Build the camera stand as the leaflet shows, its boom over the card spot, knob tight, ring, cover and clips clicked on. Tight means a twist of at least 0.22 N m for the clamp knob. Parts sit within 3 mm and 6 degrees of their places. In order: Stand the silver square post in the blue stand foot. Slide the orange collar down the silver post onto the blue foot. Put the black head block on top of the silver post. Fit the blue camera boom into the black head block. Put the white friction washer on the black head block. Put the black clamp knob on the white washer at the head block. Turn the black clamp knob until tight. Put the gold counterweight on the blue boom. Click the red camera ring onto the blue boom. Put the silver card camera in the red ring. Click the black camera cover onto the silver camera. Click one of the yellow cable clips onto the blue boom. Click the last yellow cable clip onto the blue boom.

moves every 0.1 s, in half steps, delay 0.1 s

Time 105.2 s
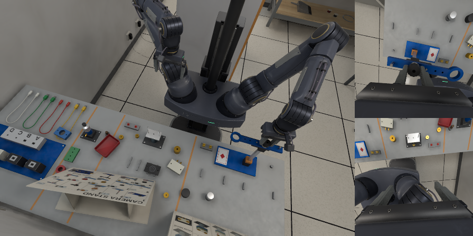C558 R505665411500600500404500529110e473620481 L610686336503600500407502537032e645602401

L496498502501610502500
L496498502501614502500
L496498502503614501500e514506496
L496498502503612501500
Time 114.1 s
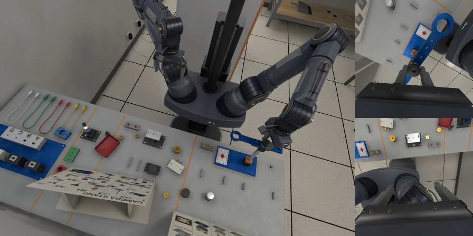C558 R505665411500600500404500529110e473620481 L610686336502600500496500600033e646603401

hold
hold
L498498501500546500500
L498498501502584499500e511506495
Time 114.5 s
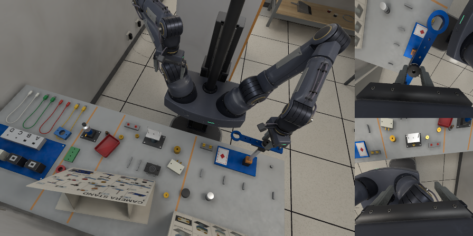C558 R505665411500600500404500530110e473620481 L610686336502600499501501600033e647603401

L500498500502566499500
L500498500500528500500
L500498500
hold
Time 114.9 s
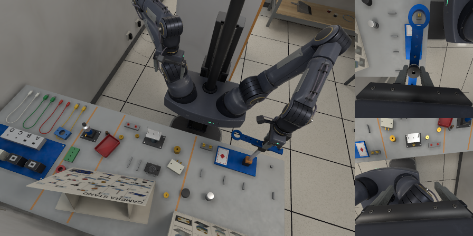C558 R505665411500600500404500529110e473620481 L610686337501600500537500593032e648604400

hold
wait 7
L500498500500492500500
L500498500500482500500
L500498500500484500500
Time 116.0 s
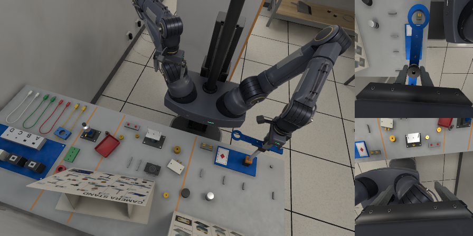C558 R505665411500600500404500529110e473620481 L610686337501600500533500595032e648604400

hold
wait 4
L500498500500500500515
hold
hold
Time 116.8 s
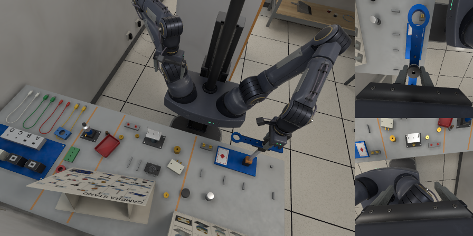C558 R505665411500600500404500529110e473620481 L610686336501600500528500596032e648604400

hold
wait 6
L501500502
hold
hold
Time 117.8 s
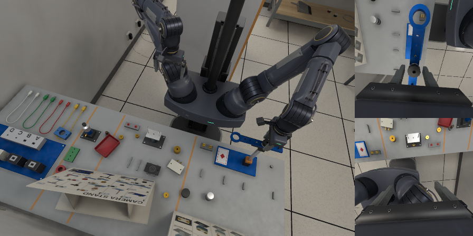C558 R505665411500600500404500529110e473620481 L610686336501600500528500596047e648604400

hold
L498482501
L496466502500500500511
L485464506
L466474512
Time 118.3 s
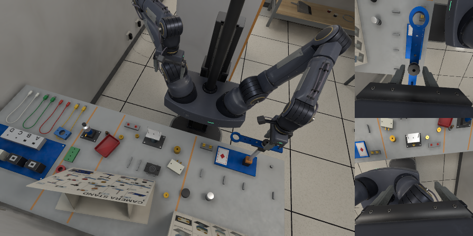C558 R505665411500600500404500529110e473620481 L610683337501600500528500596047e649604401

L434486519
L407494527
L393504530
L392510531
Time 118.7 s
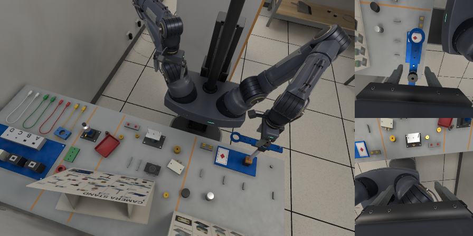C558 R505665411500600500404500530110e473620481 L597679340502600500528500596058e645602399

L386518529
L386526529
L391534525e399476489
L397542523499502503500e394482491
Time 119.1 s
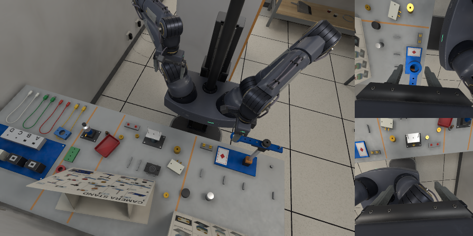C558 R504665411500600500404500530110e473620481 L574683346502600500528499596058e628597394

L401554518e389490491
L406566514
L413576511
L423582507
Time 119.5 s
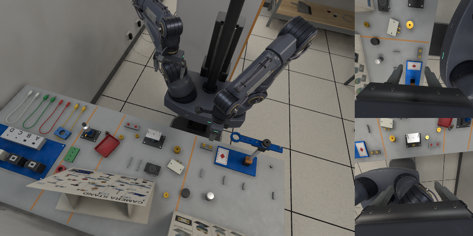C558 R504665411500600500404500529110e473620481 L551696351502600500529500596058e599595391

L429592502
L434596498500500504500
L437596496e397544468
L436594499
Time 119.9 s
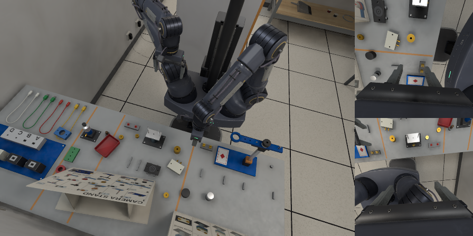C558 R504665411500600500404500529110e473620481 L537712351501600500529500596058e581600386

L435582502
L438564503
L451544503501502502500
L467526503
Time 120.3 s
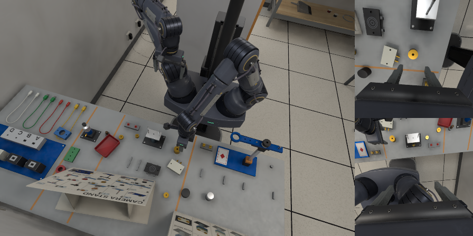C558 R504665411500600500404500529110e473620481 L522731352501600500529500596058e560612381

L483510501
hold
hold
L503500501
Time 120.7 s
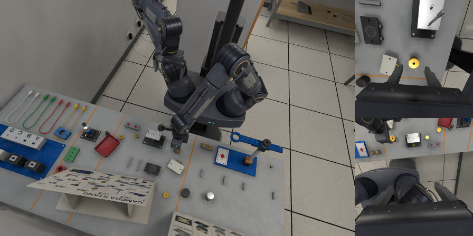C558 R504665411500600500404500529110e473620481 L519733352500600500529500596058e559613380

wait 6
L504498500
hold
hold
hold
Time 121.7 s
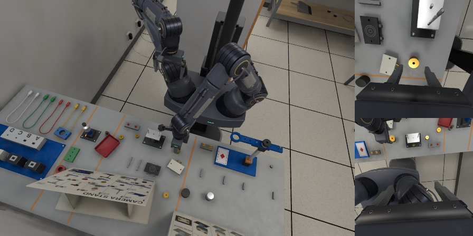C558 R504665411500600500404500529110e473620481 L519733352500600500529500596058e559613380

L504512500
L504528500
L504540500
L504544500
L504540500
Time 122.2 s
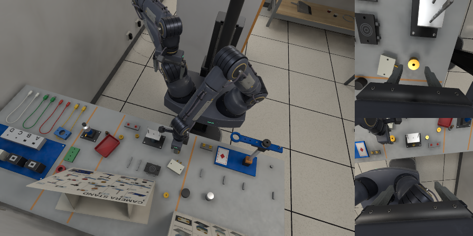C558 R504665411500600500404500529110e473620481 L520738352500600500529500596058e556616378

L503532501
L501524502
L503516501
L503508501
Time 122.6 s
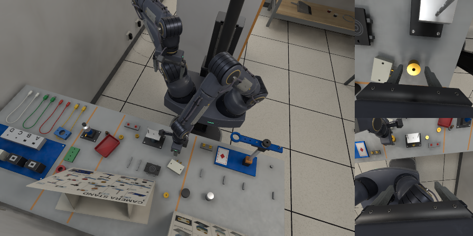C558 R504665411500600500404500529110e473620481 L520746352500600500529499596058e553620376

L503502501
hold
hold
L502498499498500501460
L502498499498500501460
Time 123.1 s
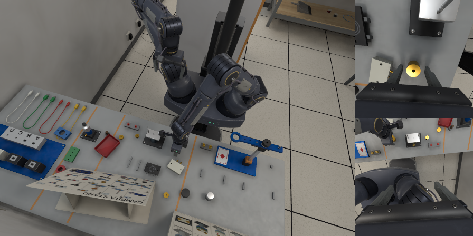C558 R504665411500600500404500529110e473620481 L520747352500600500529500596058e552621376

L503498501500500500460
hold
L503500501500500500460
L503500501500500500490
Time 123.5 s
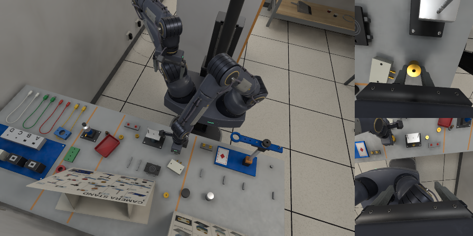C558 R504665411500600500404500529110e473620481 L520747352500600500529500596034e552621376

L503500501500500500490
L503500501500500500490
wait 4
L503482501500500500505
L504462498e516476517
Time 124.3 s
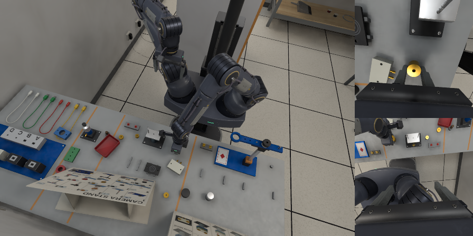C558 R504665411500600500404500529110e473620481 L520747352500600500529500596034e552621376

L510446493
L524438490
L542426482
L555416476
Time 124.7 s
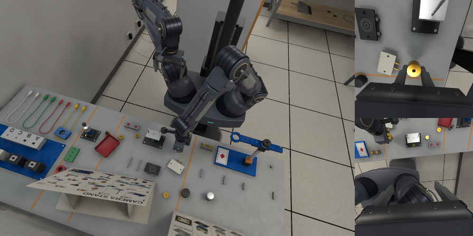C558 R504665411500600500404500529110e473619481 L525734350500600500529500596035e561612379

L566410472
L568410471
L568414471
L571412472e587464521
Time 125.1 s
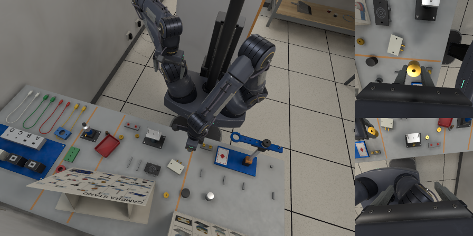C558 R504665411500600500404500529110e473620482 L538715344500600500529500596035e580601381

L571416474500500500500e584470523
L573416473e586474524
L580418472
L580422474
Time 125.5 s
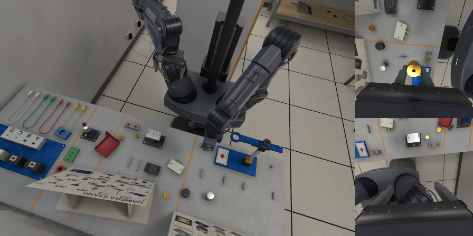C558 R504665411500600500404500529110e473620482 L553698338500600500529500596035e598596385

L584424477
L586428478
L592432480
L595438483
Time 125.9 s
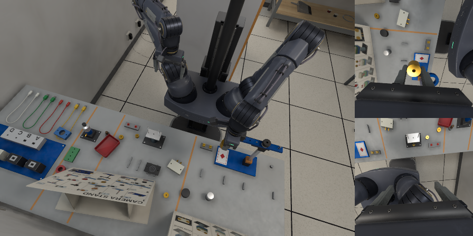C558 R504665411500600500404500529110e473620482 L571683334499600500529500596035e617595390

L599446488
L605454490
L608460493
L610468497
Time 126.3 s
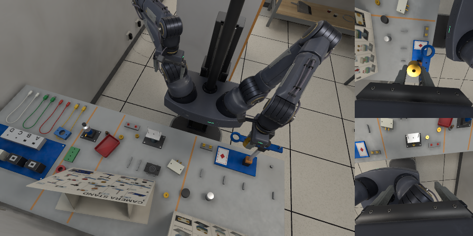C558 R505665411500600500404500529110e473620482 L592674332499600500529500596035e635598395

L610474498
L611480500e566528533
L599484503
L587488504
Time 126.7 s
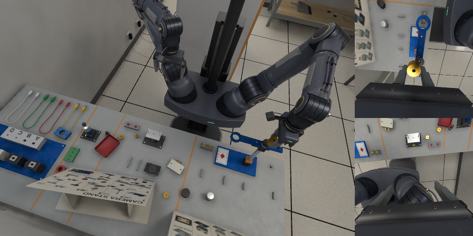C558 R505665411500600500404500529110e473620482 L615670332499600500529500596035e648604402

L564492503
L542494502
L520494500
L506496499
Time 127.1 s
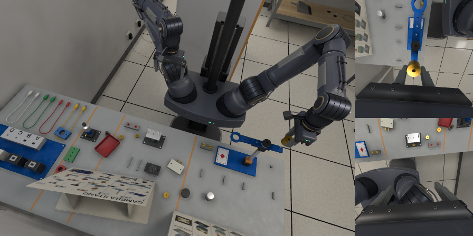C558 R505665411500600500404500530110e473620481 L624669332500600500529500596035e652606405

hold
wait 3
L496498502
hold
hold
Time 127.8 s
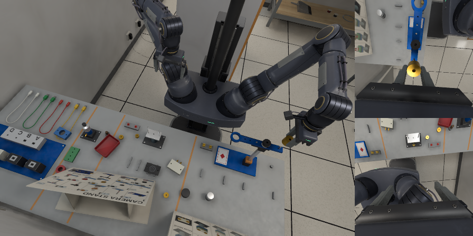C558 R505665411500600500404500529110e473620481 L624669332500600500529500596035e652606405

hold
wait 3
L500514500
L501530502
L501538502499500498500
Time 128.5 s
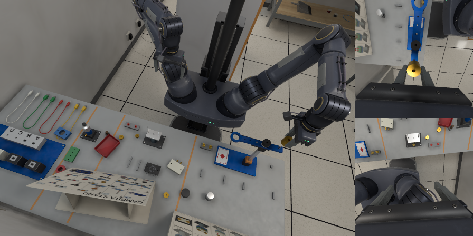C558 R505665411500600500404500529110e473620481 L624671332500600500529500596035e652606405

L501538502
L501528502
L501520502
L500514500
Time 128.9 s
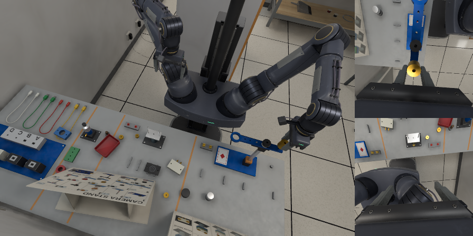C558 R505665411500600500404500529110e473620481 L624679332501600500529500596035e650605405

L500512500
L500514500
L501518502
L503520501
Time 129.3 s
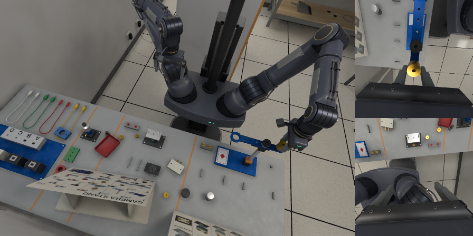C558 R505665411500600500404500529110e473620481 L625682332501600500529500596035e649604404

L504516498
hold
hold
L501500502
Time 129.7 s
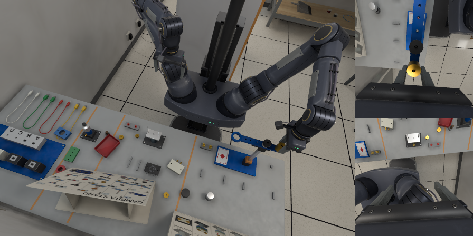C558 R505665411500600500404500529110e473620481 L625684332501600500529500596035e648604403

hold
hold
L500500500500500500515
hold
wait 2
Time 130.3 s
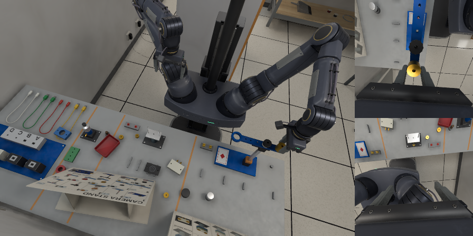C558 R505665411500600500404500529110e473620481 L625685332500600500529500596035e648604403

hold
hold
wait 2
L498482501
L496466502500500500514
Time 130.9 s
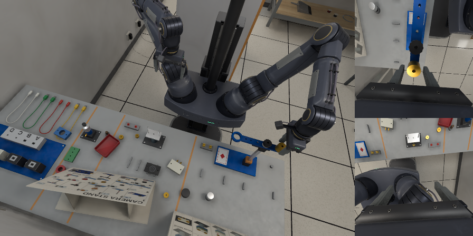C558 R505665411500600500404500529110e473620481 L625685332501600500529500596050e648604403

L485462500
L467466499
L439468494
L413468489
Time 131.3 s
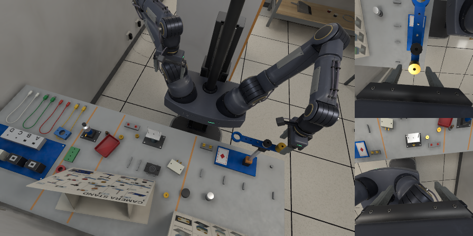C558 R505665411500600500404500530110e473620481 L622678332501600499529500596064e649604404

L399472487
L393476485
L392484481
L395494478
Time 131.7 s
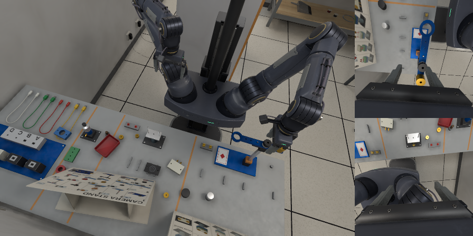C558 R505665411500600500404500530110e473620481 L602672329501600500529500596064e638599397

L395502473e400480465
L396508471
L394514467
L401522466
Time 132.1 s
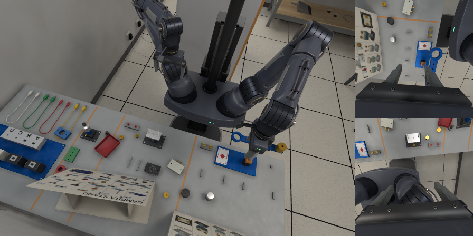C558 R505665411500600500404500529110e473620481 L580672324501600500529500596064e618595389

L407532461
L408538459
L410544458
L414546456
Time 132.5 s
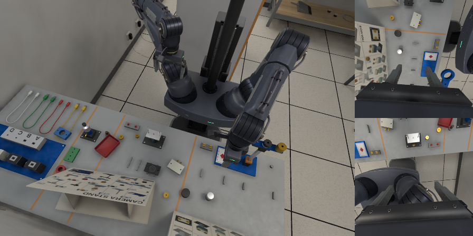C558 R504665411500600500404500529110e473620482 L559678316501600500530500596064e597598380

L419550454
L421552453499500503500e423546452
L419556454e423554452
L419552454
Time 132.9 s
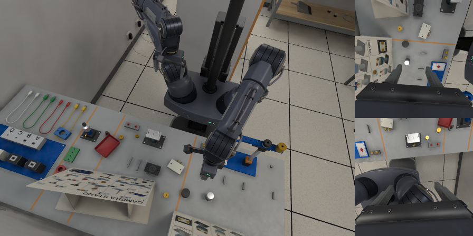C558 R504665411500600500404500529110e473620482 L541689306501600500529500596064e580606370

L419548454
L418544455
L423534463
L431524471
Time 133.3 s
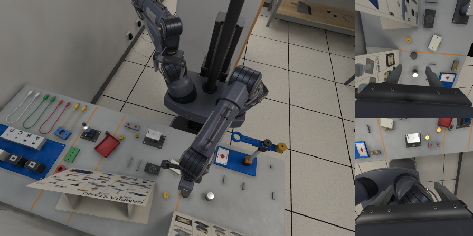C558 R504665411500600500404500529110e473620482 L523700297501600500530500596064e565620359

L447512479
L464506487
L484500494
hold
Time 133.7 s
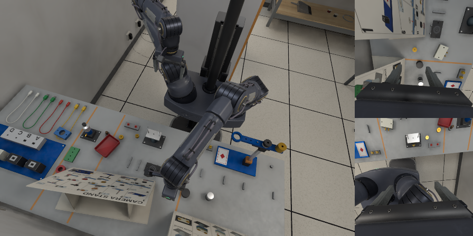C558 R504665411500600500404500529110e473620482 L510703292501600500530500596064e557633353

hold
L503498501
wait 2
L504498500
L507498501
